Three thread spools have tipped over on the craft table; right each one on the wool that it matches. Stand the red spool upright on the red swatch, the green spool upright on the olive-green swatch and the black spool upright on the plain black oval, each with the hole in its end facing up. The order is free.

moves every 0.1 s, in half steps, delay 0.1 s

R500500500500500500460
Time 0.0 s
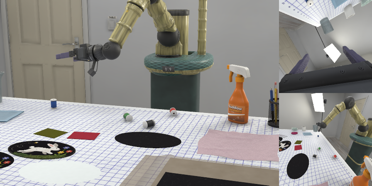C513 R414564677411518542455479413110e505496690

R510502498496500498460
R524506497494500495460
R540512491488502492467
R553518489483504489500
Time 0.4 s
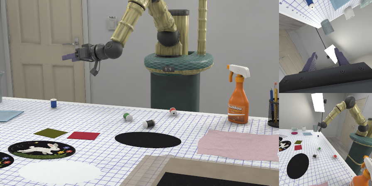C513 R419566676412524541454476415043e507494690

R565522486479504485500
R578526483475506483500
R588528482473508482500
R592530482472508479500
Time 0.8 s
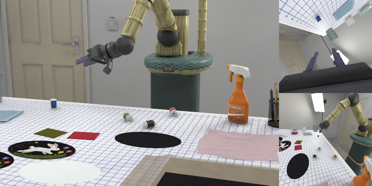C513 R435571673418541539447467422043e512489693

R593532480471510477500
R595532481471512477500
R595530481473512478500
R595532481473512478500
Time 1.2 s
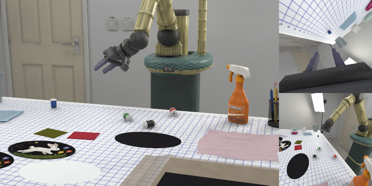C513 R456578668429562534435462435043e517483696

R593532480473514478500e507486513
R593530480476514477500e505488512
R593530480476514477500e507490508
R595532481476516477500
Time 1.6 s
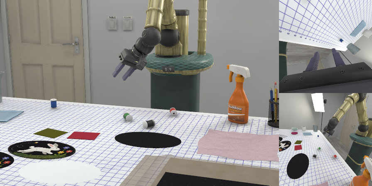C513 R477585664444579527422462449043e519480699

R596532479477516475500
R596530479479516476500
R595530481480518474500
R595530481480518474500
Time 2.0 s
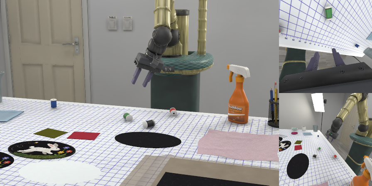C513 R498592659463591518411471466043e522479699

R593530480481518475500
R593530480482518473500
R586530481484518474500
R575530484487516478500
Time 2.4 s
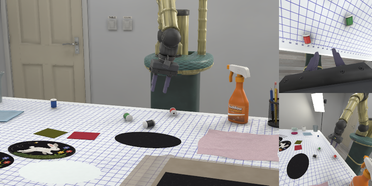C513 R516598655481598510403483480043e523480699

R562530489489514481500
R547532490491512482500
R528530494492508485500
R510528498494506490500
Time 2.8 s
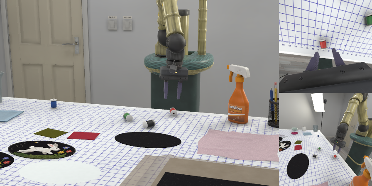C513 R529606652497600503400497492043e522484695

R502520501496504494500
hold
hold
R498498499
